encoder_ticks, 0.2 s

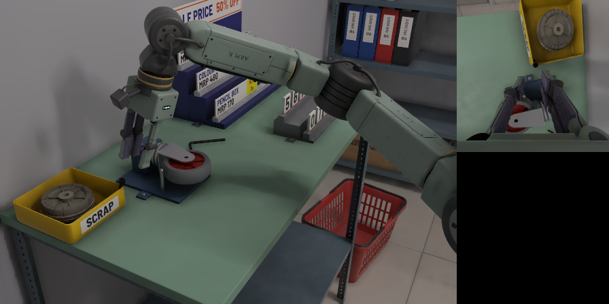R joints 62 102 -71 80 -85 95 -34, 811 -189 111, 27 5 -96, 79 -58 20, 31. Torso joints 573. Base. Camera 563 602 559, 8 -87 -48, -100 -9 0
2753,3204,1243,2962,1085,3127,1666,31,573,0,0,2048

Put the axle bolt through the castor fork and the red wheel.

2709,3197,1234,2900,1091,3133,1495,24,573,0,0,2048
